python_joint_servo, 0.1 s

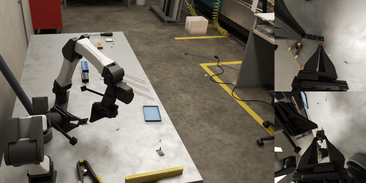R joints 94 -34 158 0 127 -58, 172 -40 111, 55 71 -45, -41 -24 -88, 29. L joints 47 27 82 73 62 7, 230 -4 95, -37 -29 -88, 54 71 -46, 4. Camera 275 -1005 865, 13 84 -53, 99 -12 5
right.servo_j([1.648, -0.599, 2.765, -0.002, 2.214, -1.012])
right.gripper.move(0.029)
left.servo_j([0.817, 0.477, 1.432, 1.283, 1.085, 0.121])
left.gripper.move(0.004)

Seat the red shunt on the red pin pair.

right.servo_j([1.648, -0.597, 2.765, -0.001, 2.214, -1.012])
right.gripper.move(0.019)
left.servo_j([0.817, 0.477, 1.432, 1.292, 1.085, 0.121])
left.gripper.move(0.001)
